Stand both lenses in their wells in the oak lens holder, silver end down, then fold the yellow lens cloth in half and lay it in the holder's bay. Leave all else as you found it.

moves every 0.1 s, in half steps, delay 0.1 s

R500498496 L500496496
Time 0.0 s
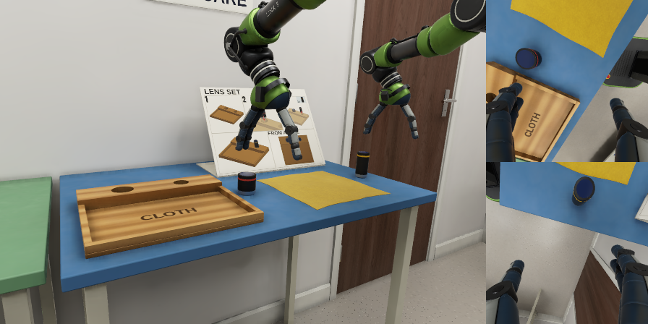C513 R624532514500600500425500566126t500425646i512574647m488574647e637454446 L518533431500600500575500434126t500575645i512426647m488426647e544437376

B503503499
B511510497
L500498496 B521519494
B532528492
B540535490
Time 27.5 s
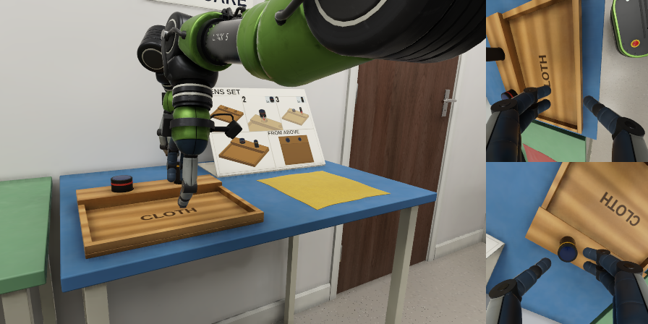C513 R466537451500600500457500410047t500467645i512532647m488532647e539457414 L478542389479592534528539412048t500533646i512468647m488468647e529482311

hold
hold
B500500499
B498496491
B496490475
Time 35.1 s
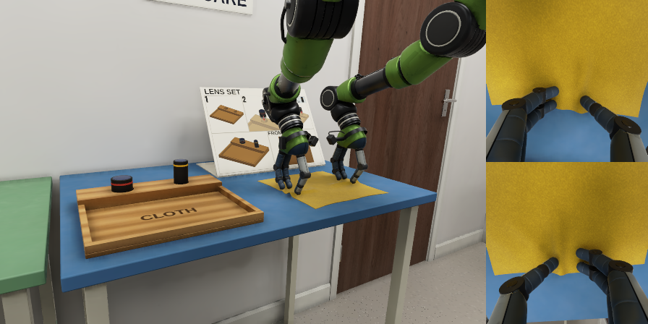C513 R583563486500600500451500587023t500480645i512521647m488520647e614469434 L537563460500600500549500413031t500528645i512481647m488479647e535466399

Rt500505500i500493499m500495500 Li500506499m500506499
Rt500505500i500493499m500494500 Li500506500m500507499
Rt500505500i500494500m500494500 Li500505500m500502499
Rt500506500i500495500m500494500 Li500505500
Rt500506500i500495500m500494500 Li500505500
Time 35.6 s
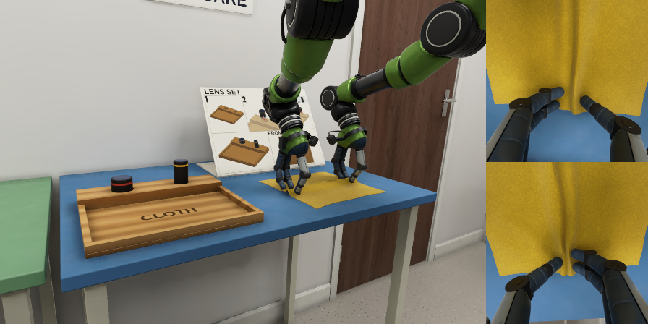C513 R583563486500600500451500587010t500486646i512513647m488513647e614469434 L537563460500600501549501413025t500528645i512489647m488482647e535466398

Rt500506500i500495500m500494500 Li500505500
Rt500507500i500495500m500494500 Li500505500
Rt500502499i500495500m500494500 Li500506499
Ri500494500m500493499 Li500507499
R500502500i500494500m500493499
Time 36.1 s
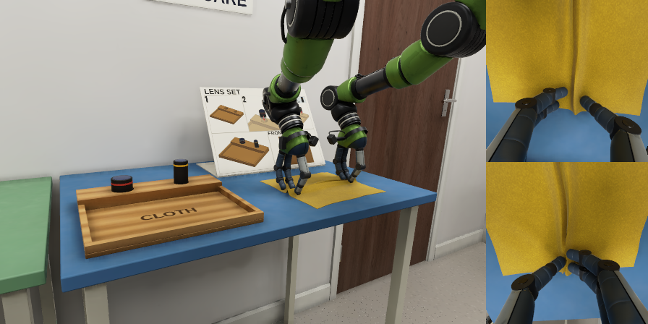C513 R583562485500600500451500587000t500490647i512507647m488507648e614469434 L537563460500600501549501413023t500528645i512494647m488482647e535466398

Rt500501499i500494499 Lt500499500i500501499m500501500
Rt500506498i500497498m500496498 Lt500495499i500503498m500504499
Rt500511496i500495497m500494497 Lt500492498i500505497m500506498
Rt500513495i500494496m500492496 Lt500491498i500506497m500507498
Li500505498
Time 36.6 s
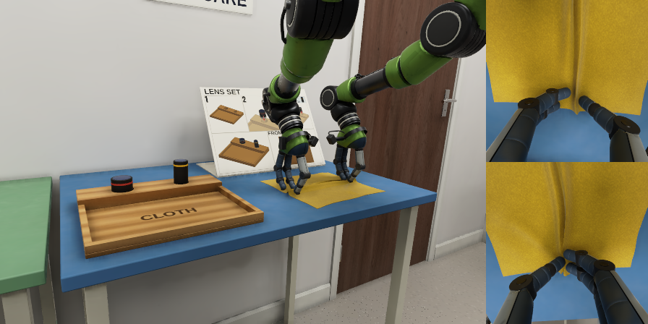C513 R583562486500600500451500587000t500490646i512504647m488505647e614469434 L537563460500600500549500413013t500523644i512499645m488485645e535466398

Lt500496499i500504499m500504499
Lt500497500i500504500m500503500
Lt500497500m500503500
Lt500497500m500503500
Lt500496499i500504499m500503500
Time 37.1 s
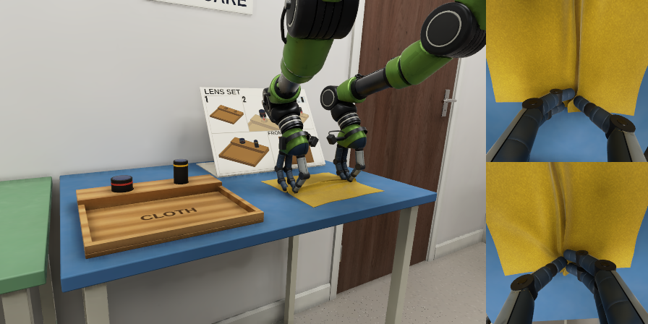C513 R583562486500600500451500587000t500491646i512504646m488505647e615469434 L537563460500600500549500413003t500518644i512503645m488491645e535466398

Lt500496499m500503500
Lt500496499
Lt500496499m500502499
Lt500496499
R502498498 L500494498
R502492498 L500490498m500501500
R500484498502500500500 L500482498
R500476496506500502500 L500474496
